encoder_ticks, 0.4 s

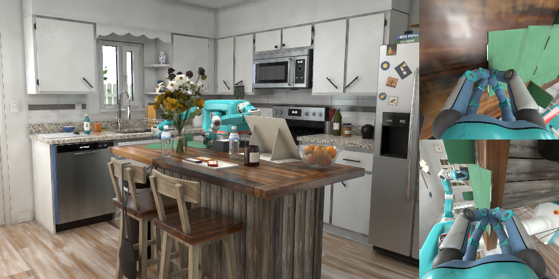R joints 32 63 -45 79 -31 68 -56, 446 -279 938, 2 95 -30, -71 -20 -68, 4, tips 0 -9 123, 6 0 122, 0 9 123, -6 0 121. L joints 56 69 -60 95 -74 69 -16, 466 289 948, -1 -45 -89, 68 -66 32, 4, tips 0 9 123, 7 0 123, 0 -8 124, -6 0 121. Torso joints 488. Base. Camera 2311 2411 1340, -65 -75 -12, -75 66 0
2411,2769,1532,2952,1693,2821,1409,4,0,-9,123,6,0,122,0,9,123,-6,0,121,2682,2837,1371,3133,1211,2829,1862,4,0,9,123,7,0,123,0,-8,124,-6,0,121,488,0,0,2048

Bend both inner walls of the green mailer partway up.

2406,2748,1532,2944,1697,2817,1398,0,0,-5,122,1,0,120,0,4,120,-4,0,121,2682,2825,1365,3139,1199,2820,1878,0,0,5,121,2,0,121,0,-3,120,-4,0,120,488,0,0,2048
